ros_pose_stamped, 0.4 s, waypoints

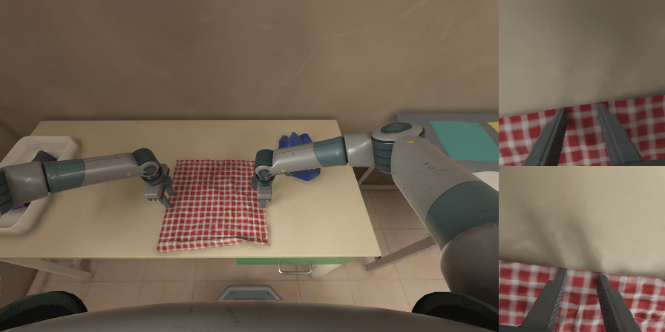R 522 -50 817, 0 0 -100, -100 1 0, 44. L 523 327 816, 0 0 -100, 100 0 0, 44. Base. Head 0 55. Camera 129 2 1623, 57 0 -82, 0 -100 0
right_pose: {position: {x: 0.5217, y: -0.0501, z: 0.8166}, orientation: {x: -0.704, y: 0.710, z: -0.001, w: 0.002}}
right_gripper: {position: 0.0440}
left_pose: {position: {x: 0.5231, y: 0.3266, z: 0.8161}, orientation: {x: 0.708, y: 0.706, z: 0.000, w: 0.001}}
left_gripper: {position: 0.0440}
base: {forward: 0.0000, left: 0.0000, turn_left: 0.000}
head: {pan: 0.001, tilt: 0.959}

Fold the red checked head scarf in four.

right_pose: {position: {x: 0.5216, y: -0.0503, z: 0.8116}, orientation: {x: -0.704, y: 0.710, z: -0.001, w: 0.002}}
right_gripper: {position: 0.0370}
left_pose: {position: {x: 0.5229, y: 0.3262, z: 0.8102}, orientation: {x: 0.708, y: 0.706, z: 0.002, w: -0.002}}
left_gripper: {position: 0.0340}
head: {pan: 0.004, tilt: 0.958}
